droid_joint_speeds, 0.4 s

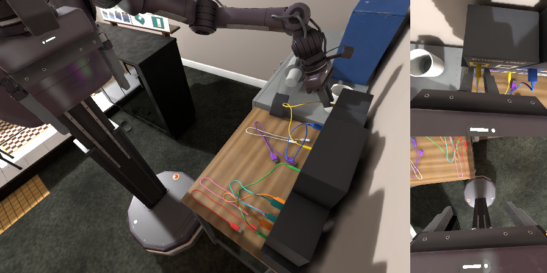R joints 155 17 -111 124 -50 50 -156, 308 -4 495, 0 0 -100, 0 -100 0, 110. L joints 19 54 -6 66 -54 -24 57, 584 539 187, 54 1 -84, 3 -100 0, 20. Torso joints 874. Base. Camera 627 -61 676, -49 41 -77, 77 61 -16

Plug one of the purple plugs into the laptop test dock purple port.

[0.00, 0.00, 0.01, 0.01, 0.00, 0.00, 0.01, 0.00, -0.80, 0.25, 0.56, 0.69, -0.13, 0.18, 0.27, 0.82, 0.001, 0.000, 0.000, 0.000]
